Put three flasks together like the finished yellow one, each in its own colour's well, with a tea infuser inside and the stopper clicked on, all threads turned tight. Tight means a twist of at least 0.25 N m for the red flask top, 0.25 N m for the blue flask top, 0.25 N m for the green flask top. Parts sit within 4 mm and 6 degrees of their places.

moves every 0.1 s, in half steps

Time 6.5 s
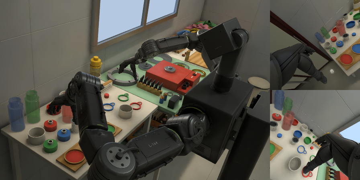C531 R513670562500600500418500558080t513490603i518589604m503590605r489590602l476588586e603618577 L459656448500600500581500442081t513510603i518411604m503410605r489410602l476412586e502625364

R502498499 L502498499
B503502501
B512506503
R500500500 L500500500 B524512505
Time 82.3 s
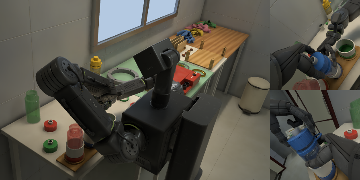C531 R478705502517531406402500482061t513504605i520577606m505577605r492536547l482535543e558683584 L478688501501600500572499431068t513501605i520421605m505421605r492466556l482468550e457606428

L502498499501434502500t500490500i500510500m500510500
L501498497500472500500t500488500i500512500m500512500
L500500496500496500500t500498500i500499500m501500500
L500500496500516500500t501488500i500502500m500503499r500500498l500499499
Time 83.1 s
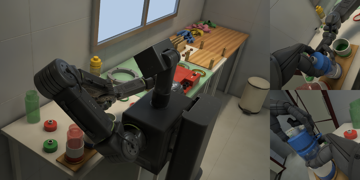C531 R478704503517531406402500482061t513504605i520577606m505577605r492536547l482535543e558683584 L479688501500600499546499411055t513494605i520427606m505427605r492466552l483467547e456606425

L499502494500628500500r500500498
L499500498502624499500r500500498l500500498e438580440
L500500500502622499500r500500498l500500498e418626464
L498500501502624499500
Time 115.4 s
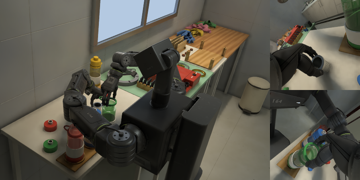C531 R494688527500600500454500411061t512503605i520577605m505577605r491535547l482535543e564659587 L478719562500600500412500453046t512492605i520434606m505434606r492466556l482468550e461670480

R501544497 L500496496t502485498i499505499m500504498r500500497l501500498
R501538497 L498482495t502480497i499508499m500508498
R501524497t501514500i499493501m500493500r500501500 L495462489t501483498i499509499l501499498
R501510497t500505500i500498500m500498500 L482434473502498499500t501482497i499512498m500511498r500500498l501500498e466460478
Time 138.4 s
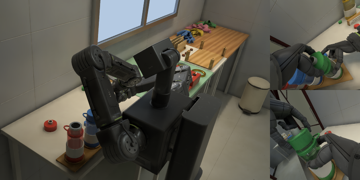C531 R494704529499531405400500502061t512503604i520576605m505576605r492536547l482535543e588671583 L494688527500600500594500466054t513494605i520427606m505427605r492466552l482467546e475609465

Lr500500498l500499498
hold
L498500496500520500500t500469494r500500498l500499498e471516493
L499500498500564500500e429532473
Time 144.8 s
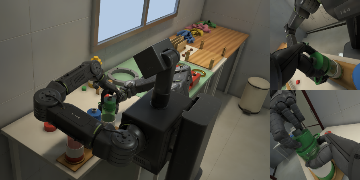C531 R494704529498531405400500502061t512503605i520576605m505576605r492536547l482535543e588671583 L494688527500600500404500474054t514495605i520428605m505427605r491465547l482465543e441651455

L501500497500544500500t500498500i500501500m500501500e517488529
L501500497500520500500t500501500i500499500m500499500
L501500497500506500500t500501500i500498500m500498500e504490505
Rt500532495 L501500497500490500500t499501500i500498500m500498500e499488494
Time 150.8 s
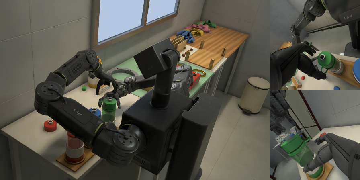C531 R494704542499531405400500501080t513492604i520587605m505587605r492533553l482534548e589670582 L487677530500600500406500466070t514503605i520419606m505420606r491465552l482467547e442643454

R489500540504502500500r500501503l501499502 L400522536500506500500t498491500i500507500m501507500e507508516
R474504529511504500500 L404560534t499488500i500511500m501511500e506520524
R450508531522508499500r500501501l500500501 L423594528501504502500t499489500i500511500m500512500e503538523
R432512543531512497500l500500501 L444616521501502502500t500491500i500510500m500505500e500552520
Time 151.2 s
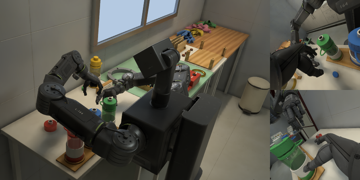C531 R489706549496538408400500504080t513492604i520587605m505587605r492534555l482533550e586671583 L471687536501600500405500468046t513490605i519431606m505432606r491466556l482467550e443646457

R420514555540514496500 L467628510t500497500i500504500m500505500e497562512
R416516562542516497500t500505501i500499500m500497500 L484634503t500497500i500503500e496570511
R418516567544516496500t500511501i500493500m500492500 L495634498t500497499i500502499m500504499r500500499e498572510
R423516569544516496500t500514500i500489500m500487500 L499628498t500500499i500501500m500501500e501568508
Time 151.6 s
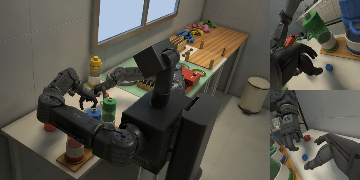C531 R474710560490560420401500513069t513499605i520581606m505581605r492534555l482533550e576672585 L467711537500600500405500469038t513486604i519436605m505436605r491466555l482467550e443657459

R430516573543518494500t500511500i500489500m500488500 L501606497t500499500
R435516575543518494500t500510500i500489500m500488501 L501578497m500499500
R441516579544518491500i500489500m500493500e441480504 L503542497
R446518581544516491500t500506500i500496500m500495500e440476503 L503518497
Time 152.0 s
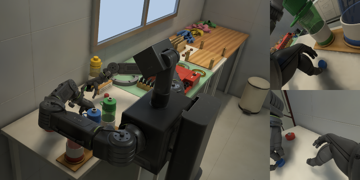C531 R462714575486578439403500523044t513511605i520567606m505568605r492534555l482533550e566670587 L467724537500600500405500469038t513486604i519435606m505435605r491466555l482467550e443666460

R452518585543516489500i500496500m500496500
R458518589543516489500t500504500i500499500m500497500
R464518592544516487500t499500500i500498500
R471520596544516487500t500503499i500498499m500498499
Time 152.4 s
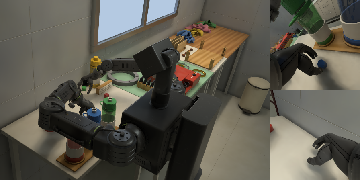C531 R455718591488592462405500531039t513514605i520565606m505565605r492534555l482533550e556666586 L467724537500600500405500469038t513486604i519435606m505435605r491466555l482467550e443666460

R476520598544516485500t500500499i500499500m500499500
R481520600541518484500
R486520602541516484500t500499500m500501500
R493520602539516485500
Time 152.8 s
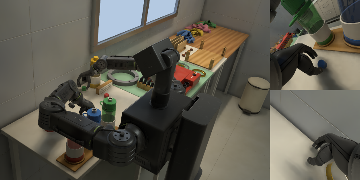C531 R451722610494599486408500540038t513514604i520565606m505564605r492534555l482533550e547665585 L467724537500600500405500469038t513486604i519435606m505435605r491466555l482467550e443666460

R496516585533512485500e450494485
R502510563526510489500
R502504534
hold
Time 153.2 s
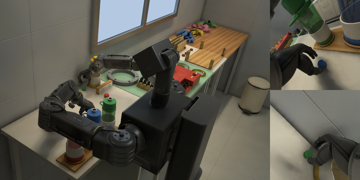C531 R451724621500600499411500545038t513514604i520565606m505565605r492534555l482533550e540664583 L467724537500600500405500469038t513486604i519435606m505435605r491466555l482467550e443666460

hold
hold
R501498497
hold
hold
L500498496
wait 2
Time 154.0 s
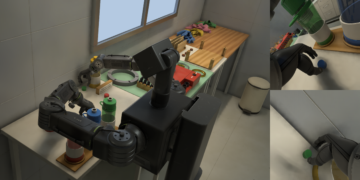C531 R451724622500600500411500545038t513514604i520565606m505565605r492534555l482533550e540664583 L467724537500600500405500469038t513486604i519435606m505435605r491466555l482467550e443666460

hold
R500514496
R499530494
R499538494
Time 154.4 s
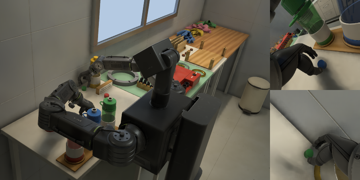C531 R451727622500600500411500545038t513514604i520565606m505565605r492534555l482533550e540665583 L467724537500600500405500469038t513486604i519435606m505435605r491466555l482467550e443666460

R499532494t500502501i500497500m500498501
R500520496t500508501i500491500m500492501
R500510496t500512500i500488500m500488500
Rt500504499i500497499m500498499
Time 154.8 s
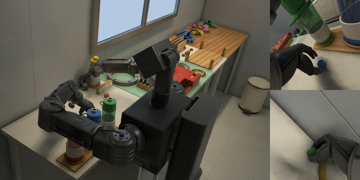C531 R451731621500600500411500545024t513520605i520557606m505557606r492534555l482533550e539668582 L467724537500600500405500469038t513486604i519435606m505435605r491466555l482467550e443666460

Rt501509497i499496498m500497498r500500499l500500499
Rt501516495i499493497m500494497r500500497l500500498
R503496497t501515496i499492498l501500498
R505482491500498500500t501510498i499493499m500494499l501500498
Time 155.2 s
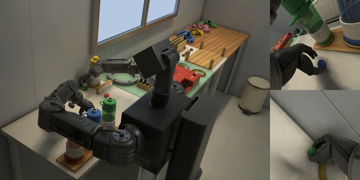C531 R451731621500600500411500545023t513522604i520557605m505558605r492534553l482533548e539668582 L467724537500600500405500469038t513486604i519435606m505435605r491466555l482467550e443666460

R511466480500494500500t501510498r500500498l501500498
R520444456500482500500r500500498l500500498
R531428432502472499500m500495498r500500498l500500498
R539420410500464500500t501513497r500500498l500500498
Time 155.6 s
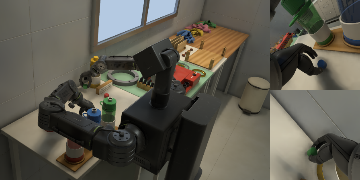C531 R455722614500600501406500535023t513521604i520557605m505557605r492534550l482533546e546664585 L467724537500600500405500469038t513486604i519435606m505435605r491466555l482467550e443666460

R544420402500460500500t501514496i499493498m500494497r500500498
R546424396500456500500t502516496i499492498r499501498l500500498e565468508
R547426394499456498500t502517495m500493497
R548428391499454498500m500493498l500501499
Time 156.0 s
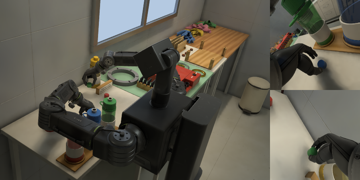C531 R462709596499600501401499510022t513522604i520557605m505557605r491534548l482533544e559658587 L467724537500600500405500469038t513486604i519435606m505435605r491466555l482467550e443666460

R548430391497454499500r500501499
R548432391497454499500
R550434390497454499500
R549434389499454498500
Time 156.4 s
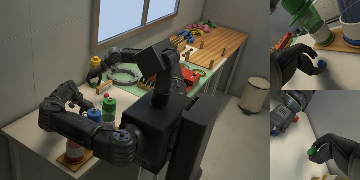C531 R471697578499600501401499483022t513522604i520557605m505558605r492535548l482534543e567655587 L467724537500600500405500469038t513486604i519435606m505435605r491466555l482467550e443666460

R549436389499454498500
R549436389499454498500e518478496
R549438389497452499500
R549438389497452499500
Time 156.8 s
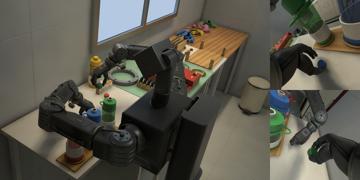C531 R479686559499600501410500457022t513522604i520557605m505558605r492535548l482534543e572652586 L467724537500600500405500469038t513486604i519435606m505435605r491466555l482467550e443666460

R551442388499452498500
R549444389499454498500i499491497r500501499l500501499
R549448389499454498500
R547456389497454499500
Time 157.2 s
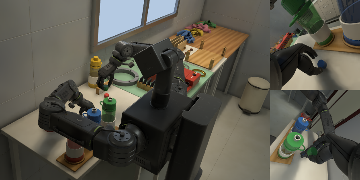C531 R488677540499600501425500434022t513522604i520557605m505558605r492536547l482535543e571649586 L467724537500600500405500469038t513486604i519435606m505435605r491466555l482467550e443666460

R546468396499456498500
R536486418499466498500
R525504443499476498500e485492500
R515510469
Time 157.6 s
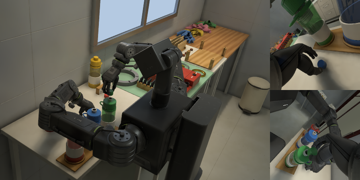C531 R494675527500600501439501421022t513522604i520557605m505558605r492536547l482535543e567647585 L467724537500600500405500469038t513486604i519435606m505435605r491466555l482467550e443666460

R507506486
hold
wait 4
R500498496
hold
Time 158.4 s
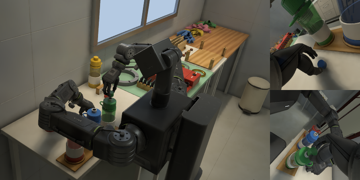C531 R494676527500600500440500420022t513522604i520557605m505558605r492536547l482535543e567647585 L467724537500600500405500469038t513486604i519435606m505435605r491466555l482467550e443666460

hold
hold
R500510496 L501514497
R500522496 L501530497
R500532496 L501538497
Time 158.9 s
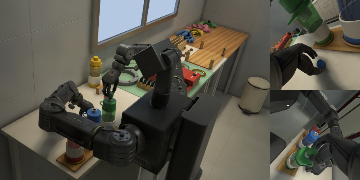C531 R494677526500600500440500420022t513522604i520557605m505558605r492536547l482535543e567647586 L467726537500600500405500469038t513486604i519435606m505435605r491466555l482467550e443667460

R501534497 L499534498t500497500i500503500m500503500
R501526497 L499522498t500492500i500509500m500508500
R501516497t501512497i499493498m500494498 Lt500489500i500512500m500512500
R500508496t500504499i500498499m500498499 Lt500496499i500503499m500502499
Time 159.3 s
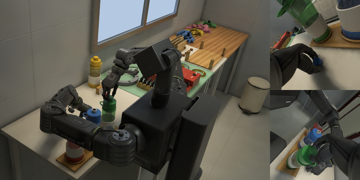C531 R494682526500600500440500420022t513522604i520557605m505558605r492536547l482535543e567649586 L467731537500600500405500469025t513480605i520442606m506442605r491466555l482467550e444670461

Rt500499500i500501500m500501500 L501500497t501490497i500504498m500503498r500500498l500500499
Rt500499500i500501500m500501500 Lt501483495i499506498m499505497l500500498
R501498497t500499500i500502500m500502500 L501496497t501483495i499508498m499507498r500500498
R500484500t500498500i500503500m500503500 L501482497i499509498m500508498r500500498l501500498
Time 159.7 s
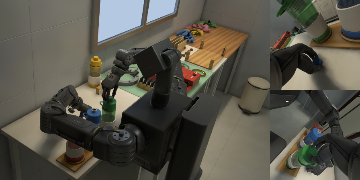C531 R494683526500600500440500420026t513520604i521558605m505559605r492536547l482535543e567650586 L467731537500600500405500469023t513477604i520442605m505442605r491466553l482467548e444670461

R501466506500502500500t500495500i500505500m500505500r500499501l500499501 L501460497r500500498l501499498
R500454530500506500500t500495500i500505500r500498503 L501428497r500500498e495456498
R499454557500510500500r500499505l500499503 L500398496r500500498l500500498
R500478588500516500500i499502500m500501500r500499504 L502380495
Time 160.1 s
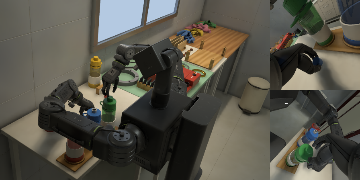C531 R494676531500600500438500422036t512515604i521564605m505564605r492534550l482534544e570649586 L467721537500600500405500469023t513477604i520442605m506442605r491466551l482466546e443664460

R501512605500520500500t500497500i499502500m500502500l501499505 L504372489500498500500r500500498l500500498e494430487
R499554601500520500500t500492500i500508500m500508500r500500502 L506372480500492500500
R498584584502516499500t500487500i500513500m500513500r500500502l500499503e540534497 L511374465500486500500t502485496r500499498l500499498
R499606557502512499500t500487500i500513500m500513500e531530497 L516384447499476498500
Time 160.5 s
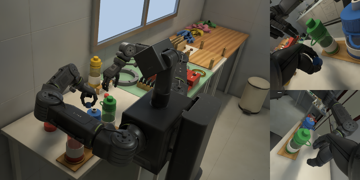C531 R493683549500600499429499429051t512508604i520572605m505572605r492534553l482533549e578654585 L468699535499600500406499465023t513478604i520443605m506442605r492466549l482466544e441651455

R500614535t500491500r500500502l500500501 L519392430499468498500
R501598517503504501500m500504500 L523408418499462498500
R501572506 L526422410499458498500r500499499e487434392
R502538499 L528436406499456498500
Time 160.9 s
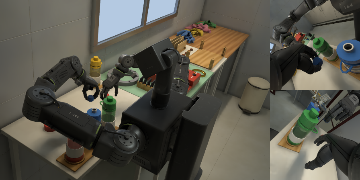C531 R493700554500600500427500432068t512499604i520580605m505580605r492534555l482533550e581658585 L472682522499600500416500446023t513478604i520443605m506442605r492465548l482465543e438639439

R501516497 L529446404499456498500
L529460404499456498500
L526476412499460498500
R501498497 L520498432499468498500e514476424
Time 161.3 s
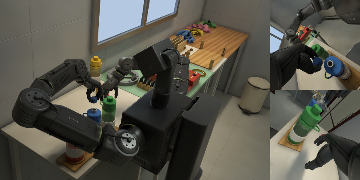C531 R493703554500600500427500432069t512499604i520580605m505580605r492534555l482533550e581659585 L477674506500600500433500426023t513478604i520443605m506442605r492464547l482465543e439630419

L514514457499480498500
L506516480
hold
hold
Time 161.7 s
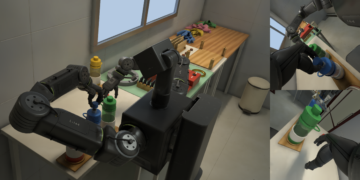C531 R493703554500600500427500432069t512499604i520580605m505580605r492534555l482533550e581659585 L478676501500600500440500420023t513478604i520443605m506442605r492464547l482465543e440629413

hold
hold
R498480496 L499508494
R493460494 L499518494
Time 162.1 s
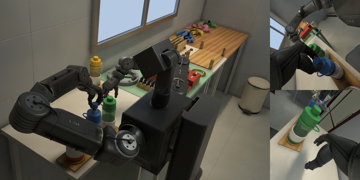C531 R493701553500600500427500432069t512499604i520580605m505580605r492534555l482533550e581659585 L478677500500600500440500420023t513478604i520443605m506442605r492464547l482465543e440629413

R476440486500498500500 L499528494
R455436478500496500500 L500532496
R424454466500494500500e408470510 L500526496
R401480454500492500500e382472506 L500518496t501488497i499506499m500506498
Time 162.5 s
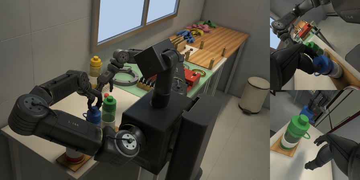C531 R484692550500600500429500430069t512499604i520580605m505580605r492534555l482533550e573655586 L478682500500600500440500420023t513478604i520443605m506442605r492464547l482465543e439631413

R388510449500492500500e373478500 L501508497t500496499i500502499m500502499
R384532446501492502500 L501504497t500501500i500499500m500499500
R385548448501492502500 Lt500501500i500499500m500499500
R388556449501492502500 L501496497t500502500i500498500m500498500
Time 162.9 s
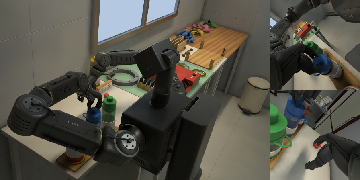C531 R464697541501600500433501426069t512499604i520580605m505580605r492534555l482533550e550653585 L478683500500600500440500420026t513480604i520441605m506440605r492464547l482465543e439631413

R389562451501492502500 L501482497t500502500i500498500m500498500
R390564450501492502500 L501464497500498500500t500505500i500495500m500495500r500500501l500500501
R390564450501492502500e385534448 L495448494498494495500t500505500r500501504l501502502e509484490
R392564449501494502500e388538440 L490442487492488488500r500501503l500501504
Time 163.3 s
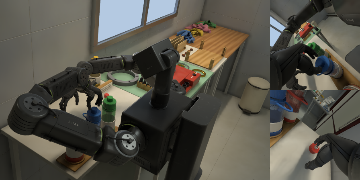C531 R444708533501600500436501423069t512499604i520580605m505580605r492534555l482533550e529658578 L477676499502600499441500419036t513484604i520436605m506436605r492465550l482467544e439630412

R393564451501494502500e393538432 L480454480487480482500r500501505l500501503
R398562453501494502500e401544424 L473474475485474476500t500503500i499498500m500498500
R416552463502494504500e416540430 L467492471483470472500t500508500i499492500m500493500r500501504l500500501
R439538472e443532445 L467500469484470470500t500513500i500487500m500488500r500500502l500500501
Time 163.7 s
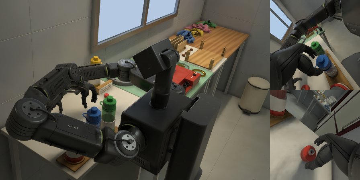C531 R427718525501600500439501420069t512499604i520580605m505580605r492534555l482533550e511665566 L473672495517598492455500411046t513490604i520431605m506431605r492466554l482467547e440630407

R467522484500498504500e468522466 L469504470485470467500t500517500i500484500m500484500r500500502
Re485508485 L470506472486470469500t500516500i500485500m500485500r500500501l501500501
L469510470488470468500l501500501
L469512470490470467500l500500501
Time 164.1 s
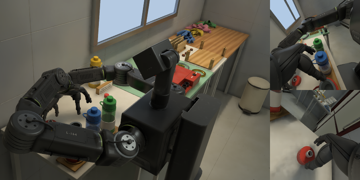C531 R424720524500600500440500420069t512499604i520580605m505580605r492534555l482533550e507667562 L468673490538592490472501404081t512508604i520413605m506414605r492466556l482467548e440635399

L468512468492470466500l500500502
L468516468492470466500
L468516468494470468500e508532453
L468516468496470467500
